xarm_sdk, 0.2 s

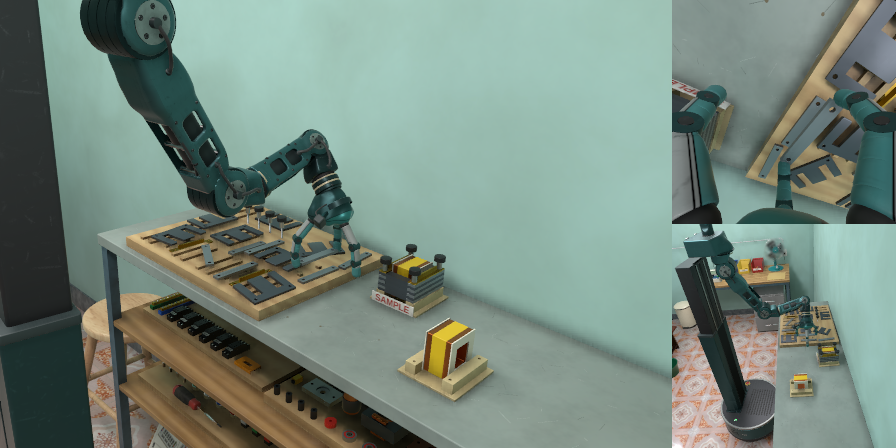R 509 32 87, 1 0 -100, -11 99 0, 134, tips 0 -80 152, 62 36 152, -64 37 153. Base. Camera -315 -943 665, 61 71 -36, 77 -64 5
arm.set_servo_cartesian([508.9, 32.1, 87.5, -179.8, 0.3, -173.7])
arm.set_gripper_position(768)
arm.move_thumb(0.0, -80.3, 152.4)
arm.move_index(61.8, 35.7, 152.3)
arm.move_middle(-63.8, 36.8, 153.0)
base.move(0.0, 0.0, 0.0)

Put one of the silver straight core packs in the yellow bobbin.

arm.set_servo_cartesian([499.2, -20.7, 108.9, -179.9, 0.4, -174.9])
arm.set_gripper_position(682)
arm.move_thumb(0.0, -79.9, 152.1)
arm.move_index(49.7, 28.8, 154.1)
arm.move_middle(-51.3, 30.0, 154.8)
